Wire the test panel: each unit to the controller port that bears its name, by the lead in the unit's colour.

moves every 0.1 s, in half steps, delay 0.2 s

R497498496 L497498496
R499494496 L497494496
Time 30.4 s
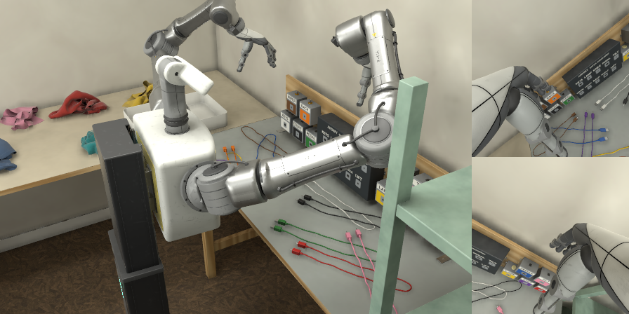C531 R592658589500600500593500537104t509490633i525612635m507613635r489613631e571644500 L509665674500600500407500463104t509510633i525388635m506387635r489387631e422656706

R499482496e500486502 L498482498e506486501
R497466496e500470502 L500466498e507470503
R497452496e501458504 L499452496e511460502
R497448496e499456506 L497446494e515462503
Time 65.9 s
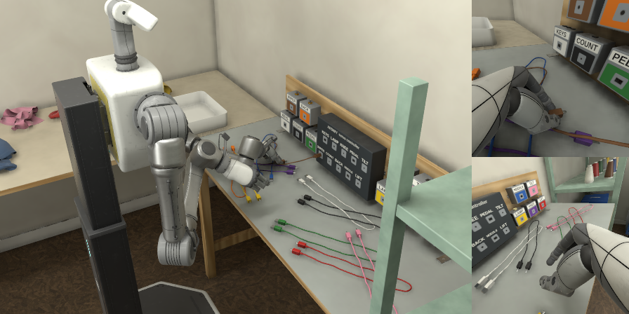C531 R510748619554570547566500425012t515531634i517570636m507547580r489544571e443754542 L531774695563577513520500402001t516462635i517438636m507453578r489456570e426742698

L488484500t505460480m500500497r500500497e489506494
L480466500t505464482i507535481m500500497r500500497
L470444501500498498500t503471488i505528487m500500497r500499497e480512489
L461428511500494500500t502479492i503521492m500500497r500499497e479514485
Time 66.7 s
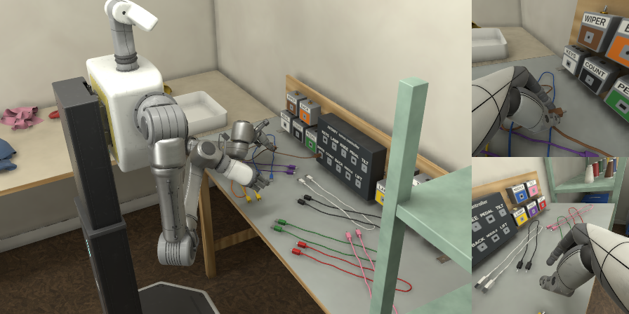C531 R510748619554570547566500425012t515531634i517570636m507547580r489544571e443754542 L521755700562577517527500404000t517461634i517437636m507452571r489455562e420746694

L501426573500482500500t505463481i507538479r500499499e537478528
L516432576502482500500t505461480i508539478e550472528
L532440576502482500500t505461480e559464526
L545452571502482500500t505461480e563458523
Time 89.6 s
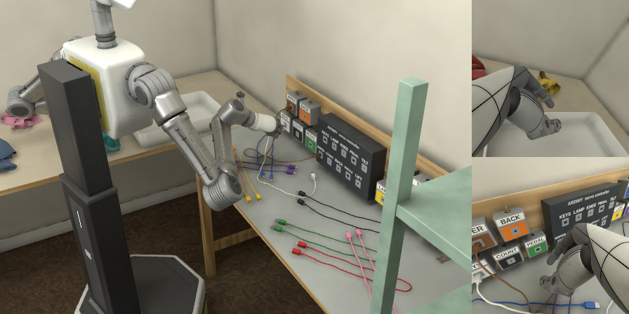C531 R525737685516576563597498477012t515531634i517571635m507547580r489544571e478729577 L381733795578550537543500410012t515470634i517429636m507453580r489456571e271712725

R533504411500464502500
R537510412500464500500e489372390
R542514413500464500500e497366411
R544518415500464500500e507368436
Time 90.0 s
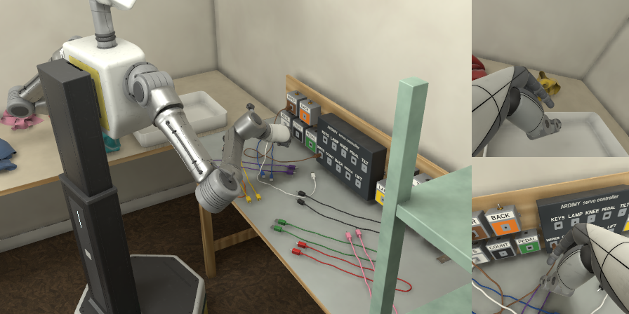C531 R531738666498576565600499504012t515531634i517571635m507547580r489544571e475705549 L381733795578550537543500410012t515470634i517429636m507453580r489456571e271712725

R547522419500464500500e522370462
R549528422500464500500e541372489
R550532428500464500500
R551536434500466500500
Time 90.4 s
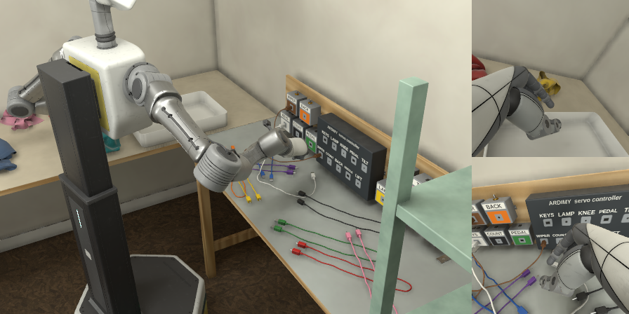C531 R540743649480576562595500532012t515531634i517571635m507547580r489544571e480676540 L381733795578550537543500410012t515470634i517429636m507453580r489456571e271712725

R552536440500468498500e572430552 Le500500502
R551540444500468498500e560482550 Le500500502
R546550447500466500500
R537554457498468502500
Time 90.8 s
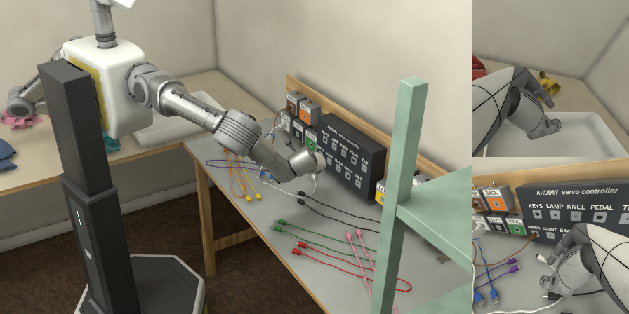C531 R551752635466576555584499554012t515531634i517571635m507547580r489544571e494661550 L381733795578550537543500410012t515470634i517429636m507453580r489456571e271712725

R524550473498476502500
R512536488498486500500
R503514495498494498500
hold
